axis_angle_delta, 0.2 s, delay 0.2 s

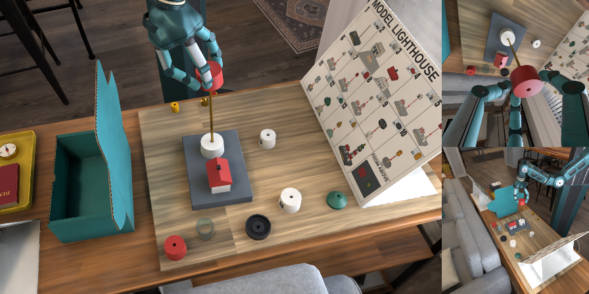R 149 -524 290, 43 -8 -90, 86 34 38, 39, tips 0 -16 154, 47 27 154, -11 7 152. Base. Camera 343 -1026 792, -18 57 -80, 96 29 -1

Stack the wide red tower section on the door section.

position: 0.0 0.0 -0.8; gripper: 2.5; thumb: 0.0 0.1 -0.1; index: -0.5 -0.3 0.0; middle: 0.1 0.0 0.0
base: 0.0 0.0 0.0
